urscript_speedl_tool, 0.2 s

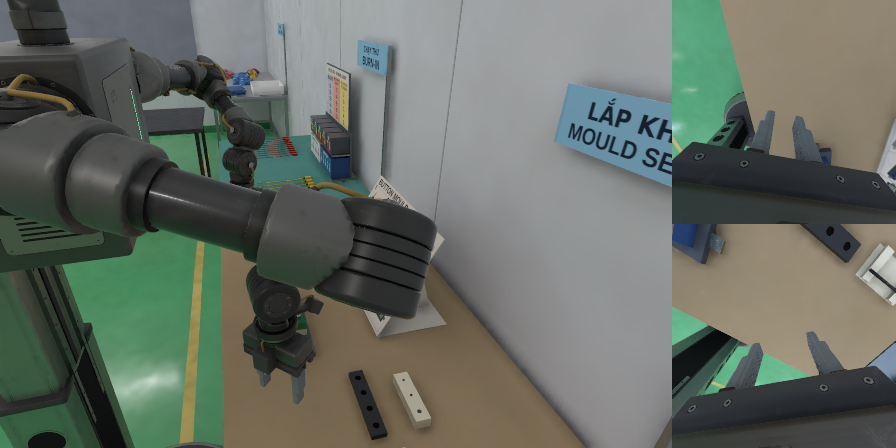R -96 585 504, 0 100 0, 86 0 -51, 62. L -272 585 1101, 0 100 0, 100 0 -9, 26. Base. Camera 728, 0 46 89, 100 0 0

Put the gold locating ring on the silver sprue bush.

speedl(in_tool([-0.011, 0.010, 0.002, 0.00, 0.00, 0.00]), a=5) # right
rq_move(112) # right
speedl(in_tool([0.000, 0.000, 0.000, 0.00, 0.00, 0.00]), a=5) # left
rq_move(194) # left
set_base([0.000, 0.000, 0.00])
